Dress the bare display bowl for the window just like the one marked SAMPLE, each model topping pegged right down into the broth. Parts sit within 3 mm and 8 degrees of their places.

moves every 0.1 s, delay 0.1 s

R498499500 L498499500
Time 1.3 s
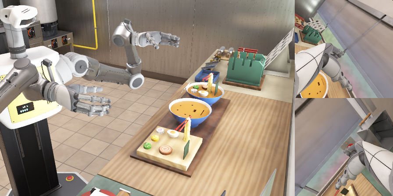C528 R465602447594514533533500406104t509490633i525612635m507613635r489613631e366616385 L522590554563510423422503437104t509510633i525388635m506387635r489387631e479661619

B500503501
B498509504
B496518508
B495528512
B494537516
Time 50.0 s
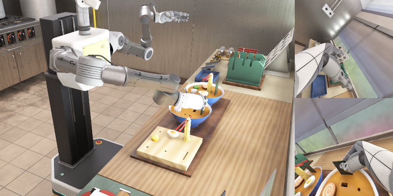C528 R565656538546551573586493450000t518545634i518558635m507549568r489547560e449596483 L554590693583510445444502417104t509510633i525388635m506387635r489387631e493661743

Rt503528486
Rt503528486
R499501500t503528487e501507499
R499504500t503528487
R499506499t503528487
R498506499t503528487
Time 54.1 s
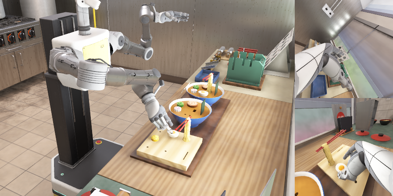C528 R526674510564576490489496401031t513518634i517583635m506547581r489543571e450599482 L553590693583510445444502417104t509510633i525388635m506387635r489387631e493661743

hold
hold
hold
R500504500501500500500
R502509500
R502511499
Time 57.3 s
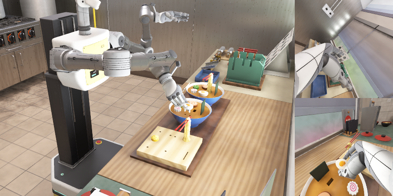C528 R547660535563577490488497401020t515526634i517575635m507548568r489546560e470596502 L554590693583510445444502417104t509510633i525388635m506387635r489387631e493660743

R499504501t501517496
R499502500t501517496
Rt501517496
Rt501517496
Rt501517496
R498500499500501500500t501517496
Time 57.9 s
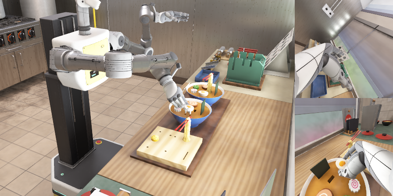C528 R547662536564576490489497401020t515526634i517575635m507548568r489546560e471597503 L554590693583510445444502417104t509510633i525388635m506387635r489387631e493660743

R498502499501502499500t501517496
R498504500501503499500t501517496
R498505500t501517496
R499506500t501517496
R499505499t501517496
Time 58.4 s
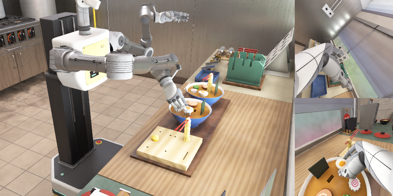C528 R547665536564576489486498401020t515526634i517575635m507548568r489546560e472599503 L554590693583510445444502417104t509510633i525388635m506387635r489387631e493660743

R498503499t501517496
Rt501517496
Rt501517496
R499499500t501517496
Rt501517496
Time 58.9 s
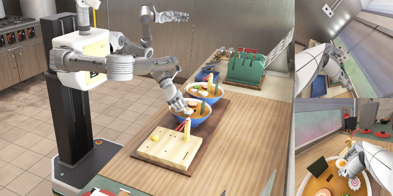C528 R547666536564576489486498401020t515526634i517575635m507548568r489546560e472600503 L554590693583510445444502417104t509510633i525388635m506387635r489387631e493660743

Rt501517496
R499502500501500501500t501517496
R499504499t502517496
R499504499t502517496
R499503500t501513497i501488497
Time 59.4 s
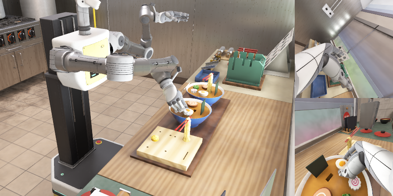C528 R547668536563577490486499401020t515526634i517575635m507548568r489546560e472600503 L554590693583510445444502417104t509510633i525388635m506387635r489387631e493660743

R499502500t500504499i500496499
R499501500t500499500i500501500
hold
Rt500499500
Rt500499500i500501500
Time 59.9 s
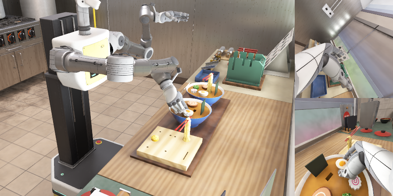C528 R547669536563577490486498401022t514524634i517577635m507548568r489546560e473601503 L553590693583510445444502417104t509510633i525388635m506387635r489387631e493660743

R498499500t499497500i500503500
R497494499t499496500i500504500
R495487498t499496500i500502500
R489481495500500498500i500501500m500499504r500498504
R484479488500500496500t500502500i499499500m500499512r500497511
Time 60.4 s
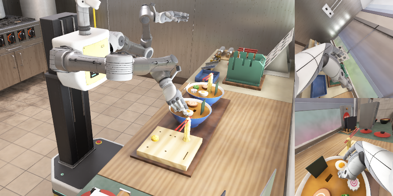C528 R546665536563577490486499401028t514520634i517581635m507548568r489546560e472600503 L554590693583510445444502417104t509510633i525388635m506387635r489387631e493660743

R477484478499499493500i500499500
R472491469499499490500t501508499i501494499m500500505r500500505
R471500462499500489500t500502500i500498500m500500502r500500502
R476508458499500489500t500503500i500496500m500500501
R486515459499499489500t500508499i500491499m500500498r500500498
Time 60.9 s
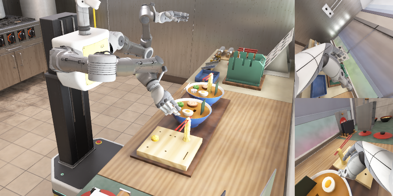C528 R534660520575565490487500401021t514525634i517577635m507547579r489543571e458595489 L553590693583510445444503417104t509510633i525388635m506387635r489387631e493661743

R494519463499499491500t499500500i500499500m500500501r500501500
R501517472499500494500t499497501i499504501r500500501e488511490
R505513481
R507509489500500499500
R506505494t500499500
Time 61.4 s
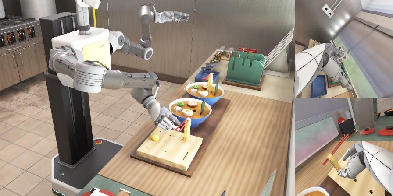C528 R534668505582556490488500401022t514524634i516578636m507547580r489543572e447601480 L554590693583510445444502417104t509510633i525388635m506387635r489387631e493661743

R504503496
R503501498
hold
hold
hold
R504502499t500502500i500498500
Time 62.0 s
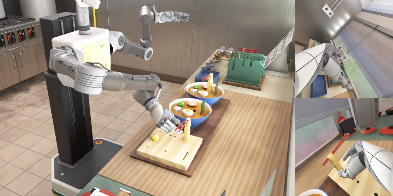C528 R536670503582556490488500401022t514524634i516578636m507547581r489543572e447602480 L554590693583510445444502417104t509510633i525388635m506387635r489387631e493661743

R509504499500500499500
R512505498
R512504498
R507502499
R503501499t500502500i500496500
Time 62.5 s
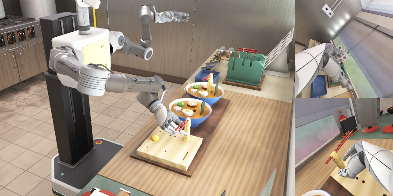C528 R541672503583555490488500401020t514526634i516576636m507547580r489543572e450605482 L554590693583510445444502417104t509510633i525388635m506387635r489387631e493661743

R501500499t501505500i500493500
Rt501505500i500493500
Rt501505500i501492499
Rt501504500i501492499
Rt501504500i500496500
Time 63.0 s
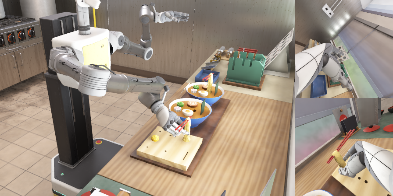C528 R542672503583555490488500401010t515531634i517569636m507547580r489543572e451605482 L554590693583510445444502417104t509510633i525388635m506387635r489387631e493661743

Rt500506498i500494498m500500499r500500499
Rt501516495i502483494m500500497r500500497
R499499500t503526490i505474488m500500496
R499494500t503528489i505473488r500500497
R499487500t503528489i504473488m500500497r500500497
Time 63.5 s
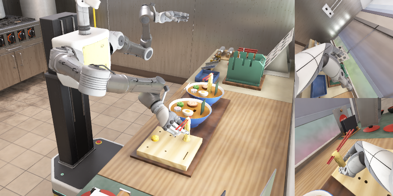C528 R542672503583555490488500401007t516533634i518566635m507547578r489543569e451605482 L554590693583510445444502417104t509510633i525388635m506387635r489387631e493661743

R499481499t503528490m500500497r500500497
R500476501t503527490m500500497r500500497
R502469511t503528490m500500497r500501497
R506463522t503528490m500500497r500501497
R510463532t503528490m500500497r500501497
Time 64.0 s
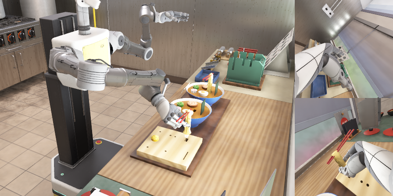C528 R543664503583555490488500401007t516533634i517565635m507547574r489543565e450599483 L553590693583510445444503417104t509510633i525388635m506387635r489387631e493661743

R513467539t503528490m500500497e525482524
R515474545t503528489m500501497r500501498
R515481548t503528489
R516490549t503528490m500501498r499502499
R515500547t503528490e534499538
